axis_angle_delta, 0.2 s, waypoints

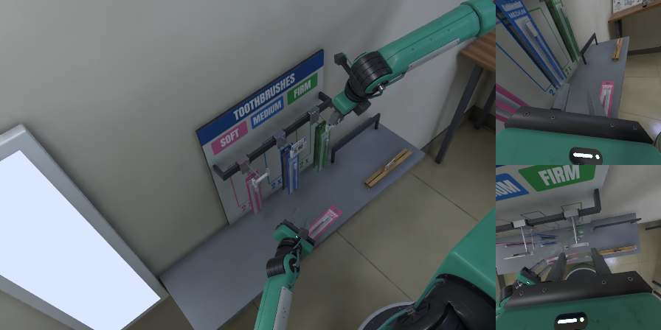R 594 -82 405, 36 0 -93, 0 -100 0, 49. L 541 119 143, 52 -80 -29, -79 -32 -52, 35. Base. Camera 96 508 1217, 53 -29 -80, -61 -78 -13

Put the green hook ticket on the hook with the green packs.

right position: 0.9 0.5 0.7; rotation: 0.49 -0.87 0.08 0.3; gripper: 4.7
left position: 0.7 -1.5 -2.6; rotation: 0.66 0.66 -0.35 9.9
base: 0.0 0.0 0.0
